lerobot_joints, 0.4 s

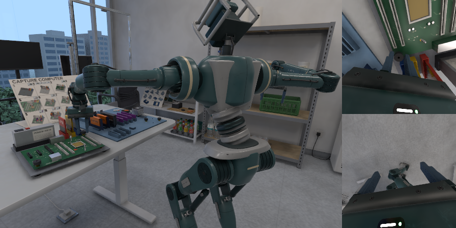R joints 94 135 -80 131 -83 101 -118, 140 -498 167, 1 1 -100, -91 -42 -1, 110. L joints 60 95 -75 88 93 -75 165, 329 596 50, 0 0 -100, 14 99 0, 28. Torso joints 299. Base. Camera -676 610 413, 86 -42 -28, -44 -90 3
{"right_j1.pos": 93.6, "right_j2.pos": 134.8, "right_j3.pos": -79.8, "right_j4.pos": 131.1, "right_j5.pos": -83.0, "right_j6.pos": 100.6, "right_j7.pos": -118.0, "right_grip.pos": 100, "left_j1.pos": 59.8, "left_j2.pos": 95.4, "left_j3.pos": -74.8, "left_j4.pos": 88.1, "left_j5.pos": 93.5, "left_j6.pos": -75.2, "left_j7.pos": 164.7, "left_grip.pos": 26, "t1.pos": 298.7, "forward.pos": 0.0, "left.pos": 0.0, "turn_left.pos": 0.0}

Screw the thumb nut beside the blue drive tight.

{"right_j1.pos": 93.6, "right_j2.pos": 134.8, "right_j3.pos": -79.8, "right_j4.pos": 131.1, "right_j5.pos": -83.0, "right_j6.pos": 100.6, "right_j7.pos": -118.1, "right_grip.pos": 100, "left_j1.pos": 58.2, "left_j2.pos": 95.7, "left_j3.pos": -73.5, "left_j4.pos": 88.2, "left_j5.pos": 94.0, "left_j6.pos": -74.6, "left_j7.pos": 115.0, "left_grip.pos": 0, "t1.pos": 298.7, "forward.pos": 0.0, "left.pos": 0.0, "turn_left.pos": 0.0}
